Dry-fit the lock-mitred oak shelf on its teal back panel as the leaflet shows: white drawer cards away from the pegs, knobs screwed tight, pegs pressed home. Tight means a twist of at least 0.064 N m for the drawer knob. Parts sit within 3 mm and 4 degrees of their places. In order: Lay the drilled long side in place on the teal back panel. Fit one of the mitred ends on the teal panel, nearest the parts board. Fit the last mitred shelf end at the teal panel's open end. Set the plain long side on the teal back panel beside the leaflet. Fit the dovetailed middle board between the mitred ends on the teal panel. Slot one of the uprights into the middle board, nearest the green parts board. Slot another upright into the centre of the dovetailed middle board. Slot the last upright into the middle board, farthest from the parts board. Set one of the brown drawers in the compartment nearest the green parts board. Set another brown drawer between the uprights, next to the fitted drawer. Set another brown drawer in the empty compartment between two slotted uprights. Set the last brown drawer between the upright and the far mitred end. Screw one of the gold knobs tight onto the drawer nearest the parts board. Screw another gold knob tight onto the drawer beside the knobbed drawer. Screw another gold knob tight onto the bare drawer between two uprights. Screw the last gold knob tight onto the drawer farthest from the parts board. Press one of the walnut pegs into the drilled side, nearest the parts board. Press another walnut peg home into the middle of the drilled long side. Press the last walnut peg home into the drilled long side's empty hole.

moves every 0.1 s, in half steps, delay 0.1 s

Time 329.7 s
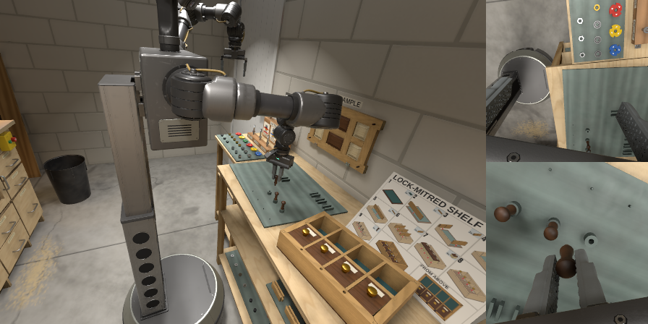C527 R552632469501600501417500556018e567535414 L489537582500600500600500508110e427468585

R522470385
R523478382
R521484380
R520488381e486484377
R519492380e477486378
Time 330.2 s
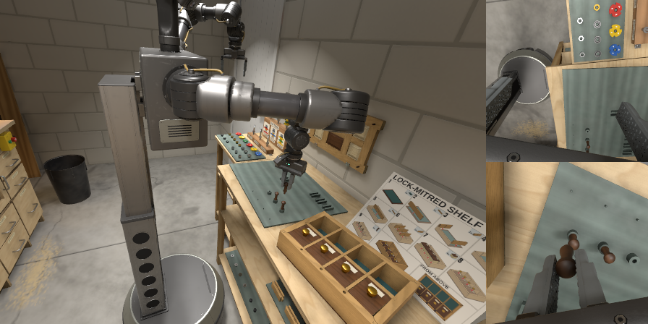C527 R558623439500600500418500557018e569529385 L489537581500600500600500508110e427468585

R517492381e469488377
R516494379e460494378
R513494379e452492381
R513496379
R510500385
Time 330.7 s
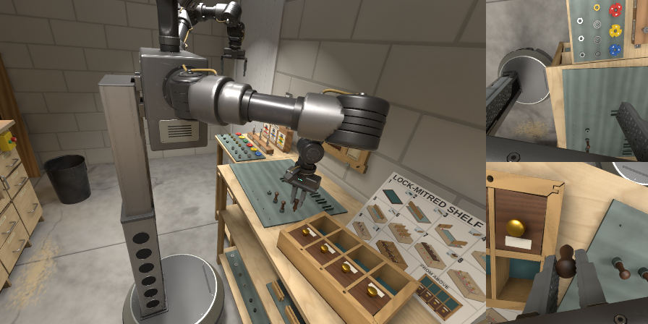C527 R562621410500600500418500557018e561527355 L489537581500600500600500508110e427467585

R509508391
R506520405
R505536420
R504548445
R503550472
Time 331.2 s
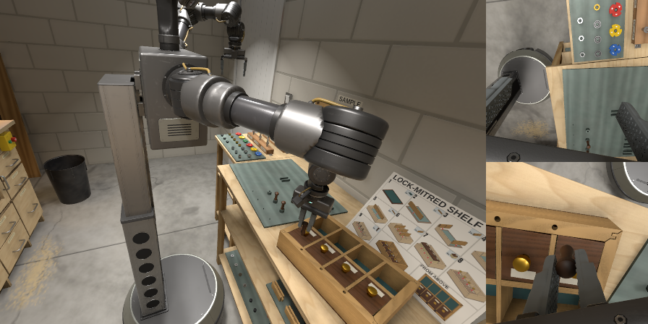C527 R564624384500600500418500557018e547529333 L488537581500600500600500508110e427467586

R502538492
R501518502
hold
hold
R498500501
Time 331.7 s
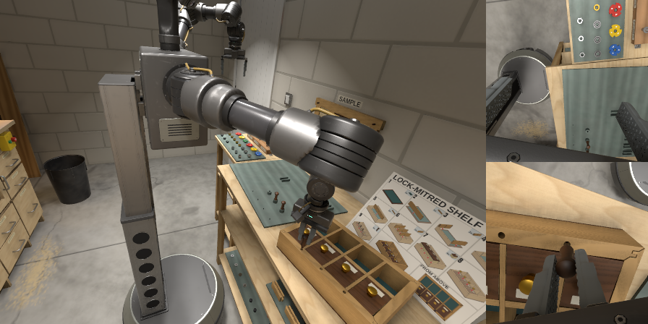C527 R565632381500600500418500557018e546532332 L489537582500600500600500508110e427467586

hold
R500506500
R501508502
R499512503
R498512501
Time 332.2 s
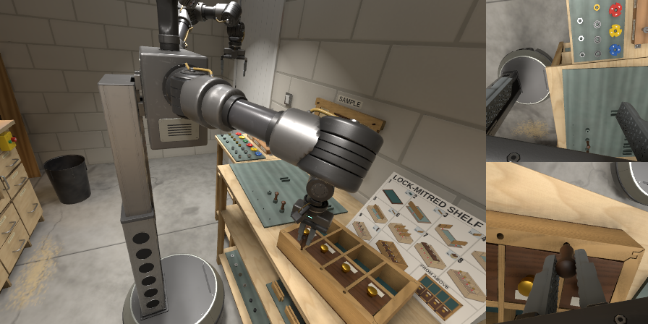C527 R565633381500600500418500557018e546533332 L489537581500600500600500508110e427467586

R499512498
R500512500
R500512500
R500514500
R500514500
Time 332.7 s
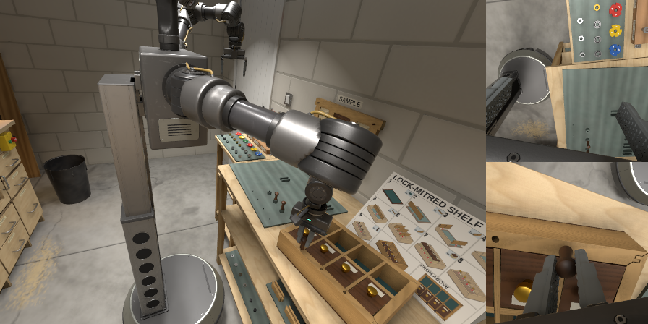C527 R564636381500600500418500557018e547534333 L488537581500600500600500508110e427467586

R500516500
R500518500
R500518500
R500514500
hold
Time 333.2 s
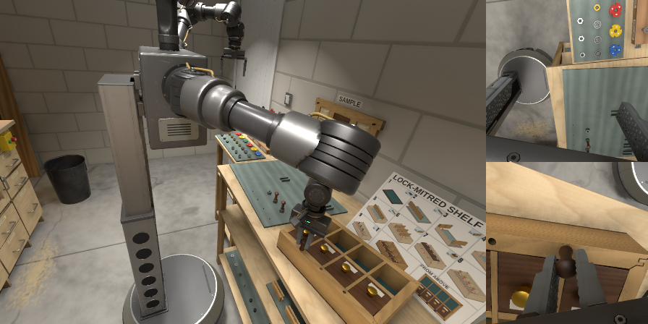C527 R565637381500600500418500557018e547535334 L488537582500600500600500508110e427467586

hold
hold
R502502499
R502502499500500500500
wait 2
R500500500500500500500
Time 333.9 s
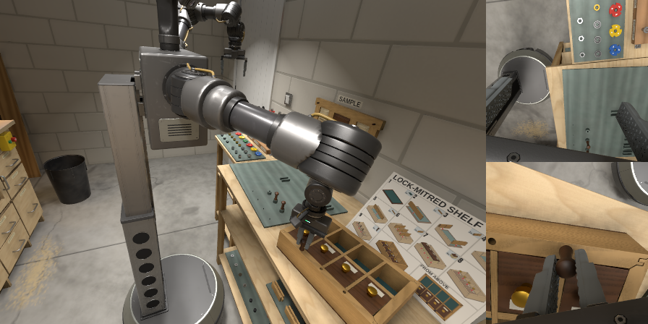C527 R565637381500600500418500557018e547535334 L489537581500600500600500508110e427467586

hold
hold
hold
R500500500500500500514
hold
hold
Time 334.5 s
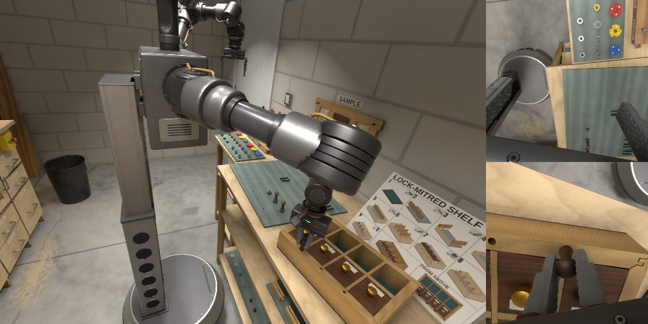C527 R565637381500600500418500557018e547535334 L489537581500600500600500508110e427467586

hold
R500496500
R498480501
R498460501502500499500
R497444507
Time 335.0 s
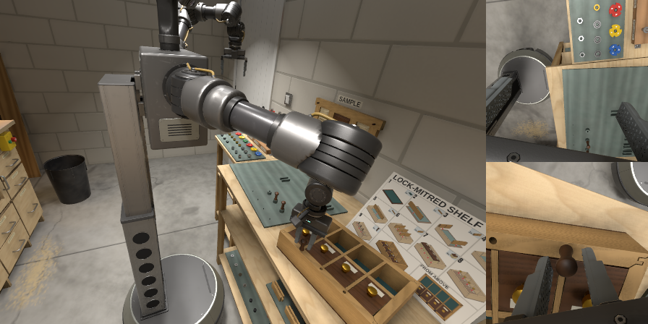C527 R565636381500600499418500557032e547534333 L489537581500600500600500508110e427467586

R496440519
R494456545
R491476570
R491496592
R490506605e562500591
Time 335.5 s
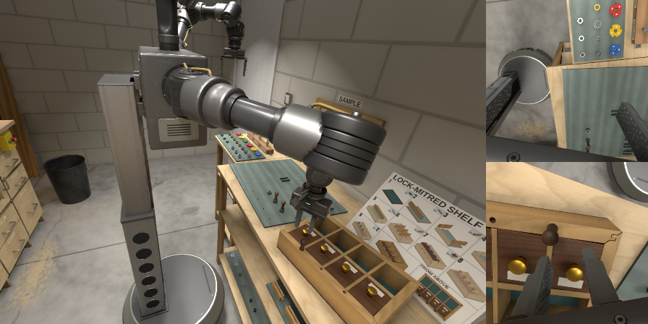C527 R563625389500600500418500557032e549530336 L488537581500600500600500508110e427467586

R487512611
R485516611500502500500
R484518614
R486518613
R487516614e534516619
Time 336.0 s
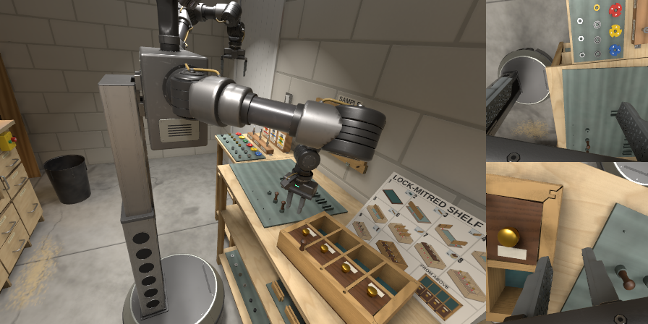C527 R560628415500600500418500558032e563533361 L489537581500600500600500508110e427467586

R486518613e525516618
R486516613e518512618
R486518613
R488518604
R488518594
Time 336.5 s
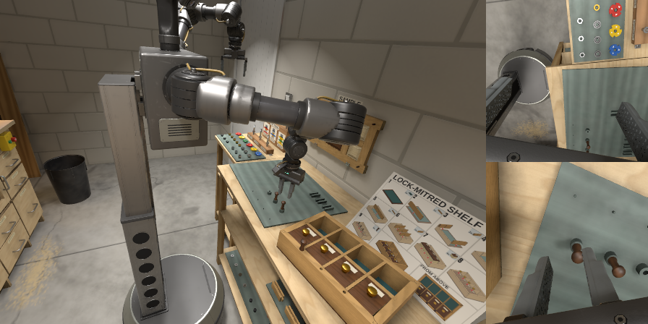C527 R557632443500600500418500558032e569537390 L489537581500600500600500508110e427467586

R490520583
R491524570
R494530549
R497530531
R499520513
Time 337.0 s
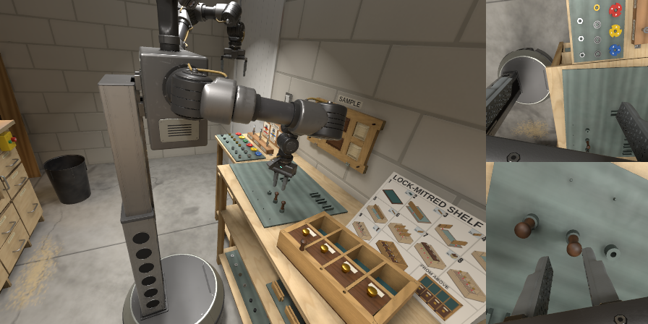C527 R554638462500600500418500558032e567542409 L489537582500600500600500508110e427467586

hold
R500500500
hold
hold
R500508500
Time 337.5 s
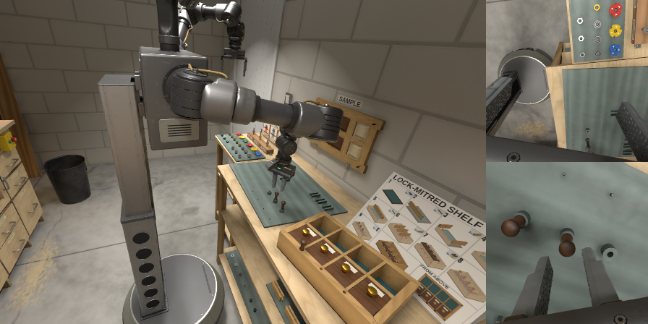C527 R554640464500600500418500558032e566544411 L489537581500600500600500508110e427467586

R500520500
R499532498
R499538498
R502540499e494520506
R500538500
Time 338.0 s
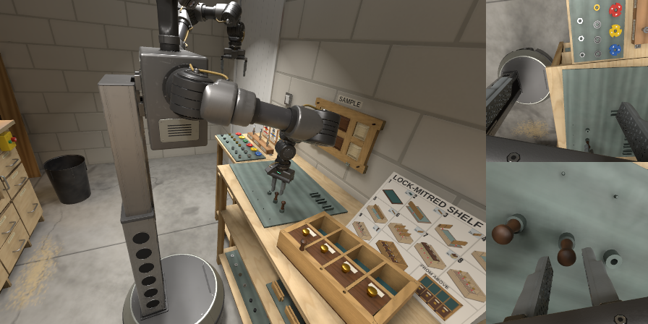C527 R554647464500600500418500558032e566548412 L489537581500600500600500508110e427467586

R500526500
hold
R500502500
hold
hold
R500500500500500500468
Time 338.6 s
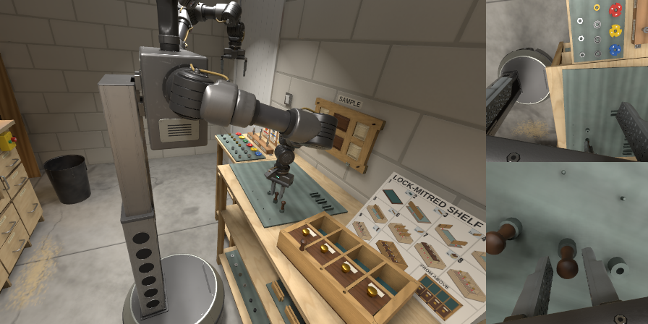C527 R554651464500600500418500558032e565551413 L489537581500600500600500508110e427467586

hold
hold
hold
R500494500
R500478500
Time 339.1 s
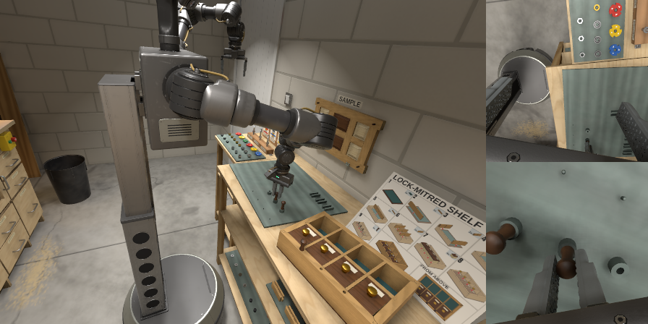C527 R554651464500600500418500558018e565551413 L489537581500600500600500508110e427467586

R502456496
R504430485
R507414467
R511412445
R516424422e514438423
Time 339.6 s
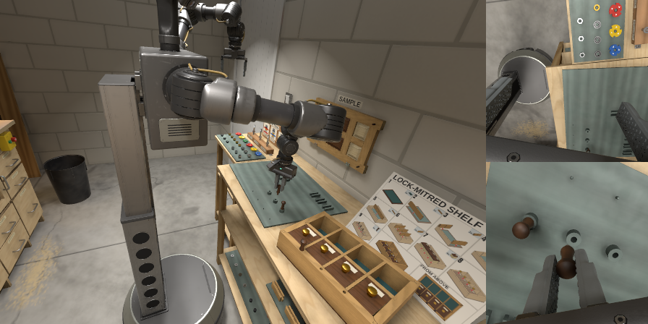C527 R555637460501600500418500558018e567543408 L489537582500600500600500508110e427467586

R519438406
R521450397e502450398
R522462392e496448392
R522470389498498501500e489450392
R521478387
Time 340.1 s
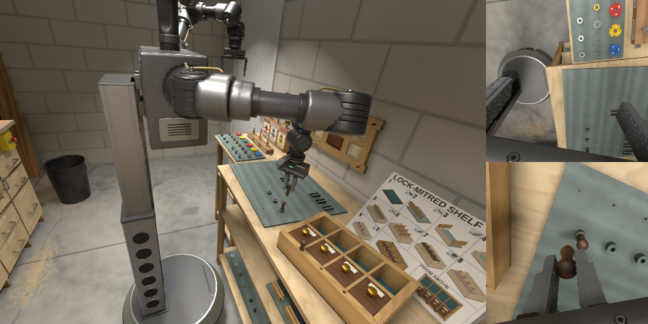C527 R560624437500600500418500558018e569530385 L489537581500600500600500508110e427467586

R522480389
R523486386
R525486385500498500500
R525488385e451492393
R523490386e447488398
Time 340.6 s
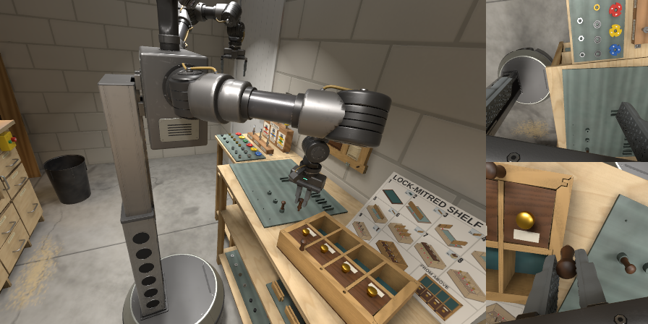C527 R566619409500600500417500556018e562525357 L489537581500600500600500508110e427467586

R523490386
R523490386
R523496386
R522502389500498500500
R521512397
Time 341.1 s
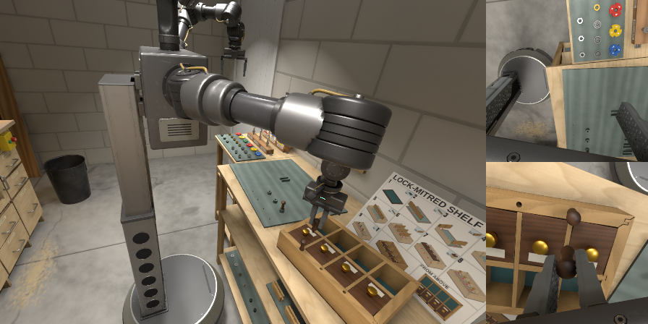C527 R572617381500600500417499556018e547524334 L489537581500600500600500508110e427467586

R519524409
R513544433
R510560457
R504560481
R501548494499500498500
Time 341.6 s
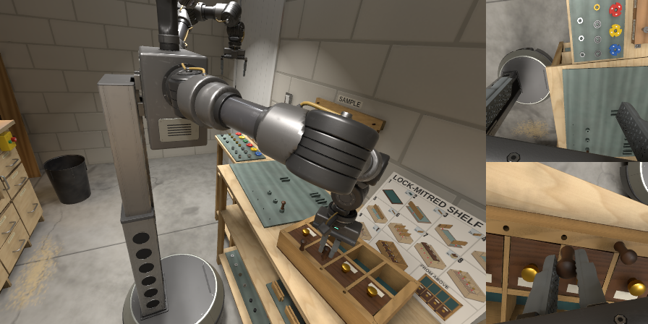C527 R576627364499600500417499555018e539528325 L488537581500600500600500508110e427467586

R500526500
hold
hold
hold
hold
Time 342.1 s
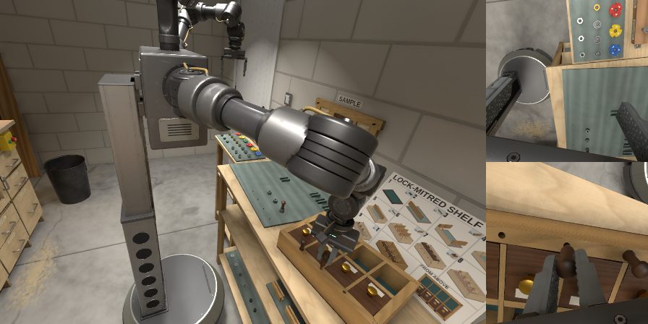C527 R576632364500600500417500555018e540531326 L489537581500600500600500508110e427467586

hold
hold
R501500502
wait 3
R500502500
R498506501
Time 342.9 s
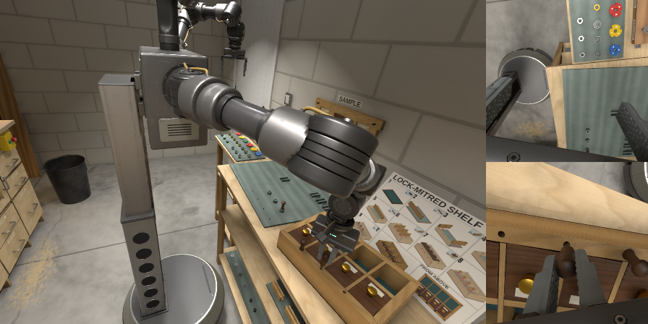C527 R576632364500600500417500555018e540531326 L489537581500600500600500508110e427467586

R498512501
R500514500
R500512500
R500512500
R500512500
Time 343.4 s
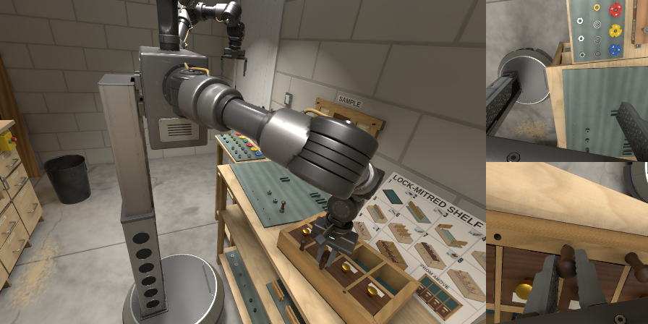C527 R576634364500600500417500555018e541532327 L489537581500600500600500508110e427467586

R500512500
R500514500
R500514500
R500516500
R500518500
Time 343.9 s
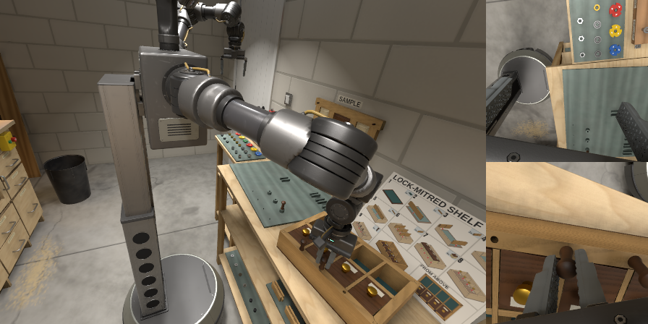C527 R576636364500600500417500555018e541533327 L488537582500600500600500508110e427467586

R500516500
hold
hold
R502502499
hold
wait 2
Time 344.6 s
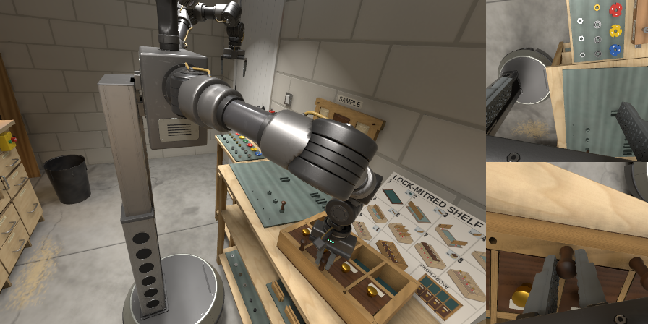C527 R576637364500600500417500555018e542533327 L489537581500600500600500508110e427467586

R500500500500500500500
hold
hold
hold
R500500500500500500514
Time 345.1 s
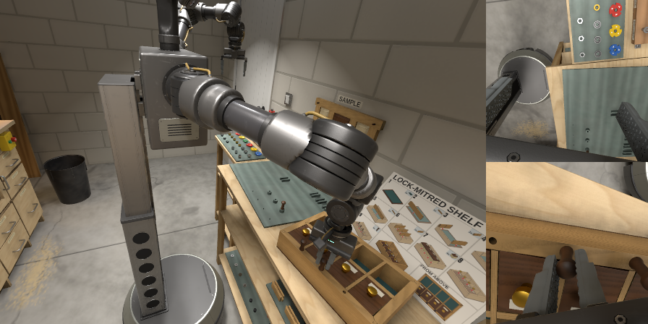C527 R576637364499600500417499555018e542533327 L489537581500600500600500508110e427467586

hold
hold
hold
hold
R500486500
R498468501
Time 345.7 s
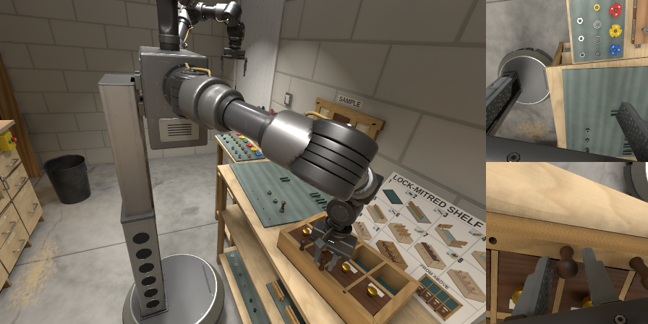C527 R576637364499600500417499555032e542533328 L489537581500600500600500508110e427467586

R497448509
R495440518
R492448542
R487468567
R484488592
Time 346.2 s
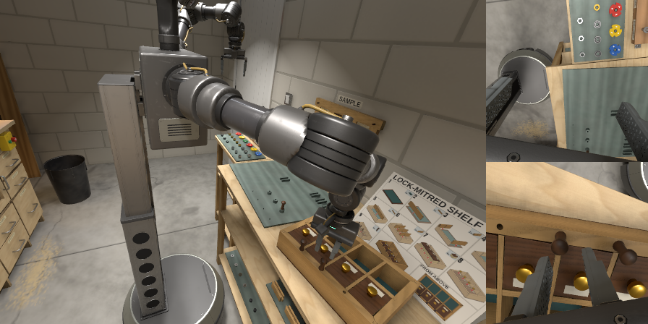C527 R575626367500600500417500555032e540530326 L488537581500600500600500508110e427467586

R483502605e558498562
R482512610e561500574
R480514611e562502583
R478516611500502500500
R478516611
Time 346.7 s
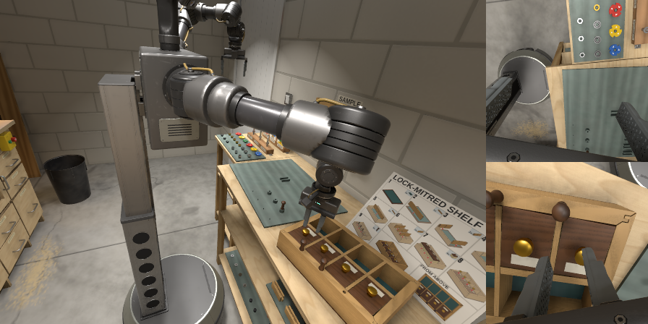C527 R571627392500600500417500555032e553529342 L489537582500600500600500508110e427467586

R479516613
R479518613
R480516614
R480516611e531518609
R480516607e525514606
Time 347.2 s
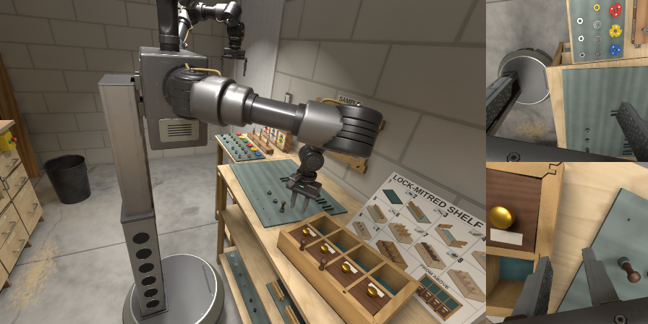C527 R565631419500600500417500556032e565534366 L489537581500600500600500508110e427467586

R481518599e517512599
R484522588
R486524577
R490528557
R494532538
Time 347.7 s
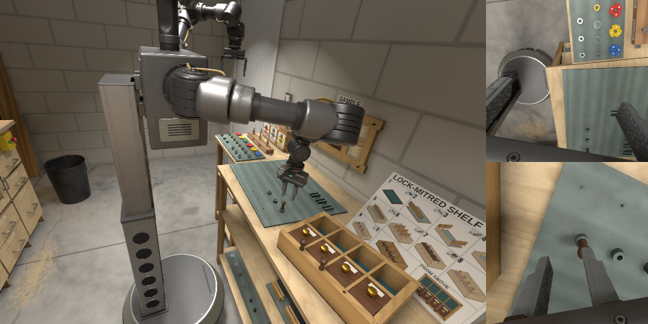C527 R561636443500600500417500556032e569538390 L489537582500600500600500508110e427467586

R497526517
hold
R498502501
hold
hold
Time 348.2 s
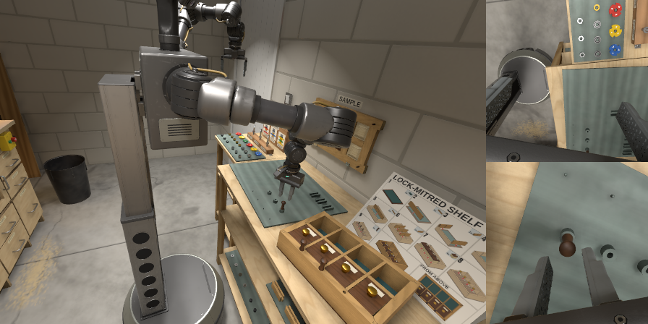C527 R560640448500600500417500556032e568542396 L489537581500600500600500508110e427467586

hold
R500512500
R500524500
R499536498
R502538499
R500540500
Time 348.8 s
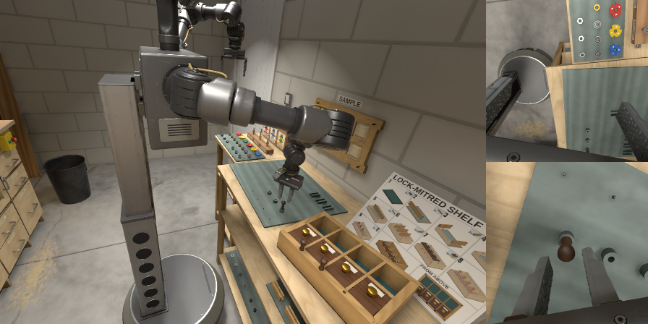C527 R560644448500600500417500556032e568545396 L489537581500600500600500508110e427467586

R500534500
R500522500
hold
hold
hold
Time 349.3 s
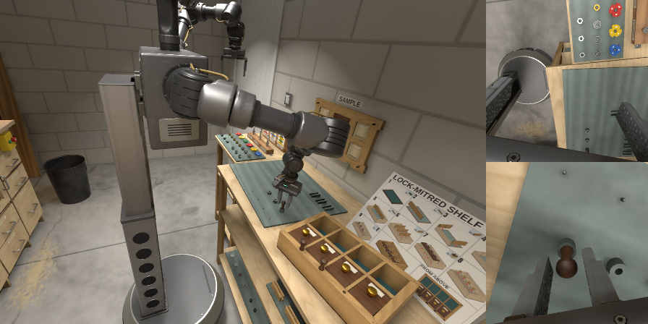C527 R560651448500600500417500556032e567550397 L489537581500600500600500508110e427467586

hold
R500500500500500500468
hold
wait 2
R499496498
R499480498
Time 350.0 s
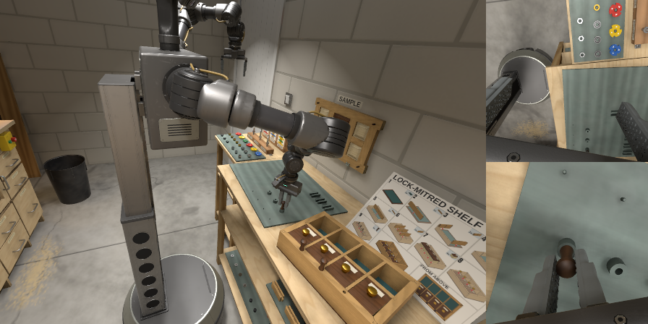C527 R560651448500600500417500556018e567550397 L489537581500600500600500508110e427467586

R502458496
R506432484e510446479
R510416465500500500500
R514414438
R519426416500498500500
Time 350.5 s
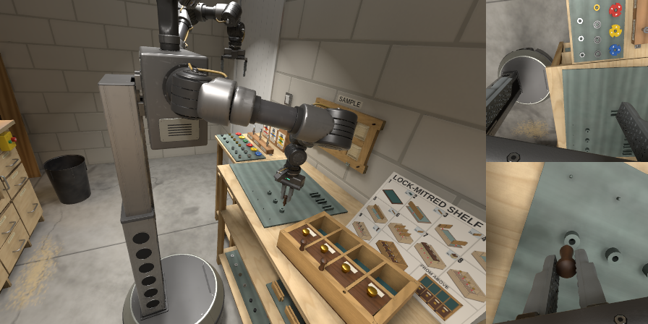C527 R561639445500600500417500556018e568541392 L489537582500600500600500508110e427467586

R525444400
R527456393
R530466389498498501500e472468389
R530470389e468470394
R530476386500498500500e459474395
